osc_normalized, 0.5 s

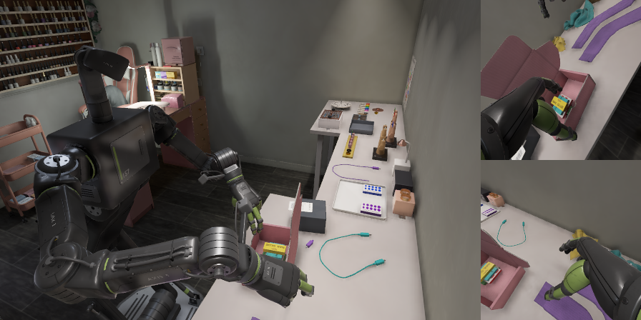R 638 -261 243, -10 47 -88, 100 4 -9, 93, tips 15 -8 124, 24 98 126, 6 102 125, -10 40 67, -21 39 60. L 474 21 148, 5 -1 -100, -82 57 -5, 92, tips 15 8 124, 24 -98 125, 6 -102 125, -10 -40 66, -21 -39 60. Base. Camera 713 -700 774, -29 84 -46, 95 30 -5

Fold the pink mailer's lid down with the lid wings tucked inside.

[-0.023, 0.170, -0.023, 0.000, 0.000, 0.000, 0.00, 0.000, 0.114, 0.002, -0.003, -0.109, 0.001, 0.000, -0.109, 0.000, 0.000, 0.000, 0.000, 0.000, 0.000, 0.000, 0.252, 0.307, 0.242, -0.198, 0.124, 0.250, -0.01, 0.000, -0.115, 0.002, 0.000, 0.103, 0.001, 0.000, 0.108, 0.000, 0.000, 0.000, 0.000, 0.000, 0.000, 0.000, 0.000, 0.000, 0.000]
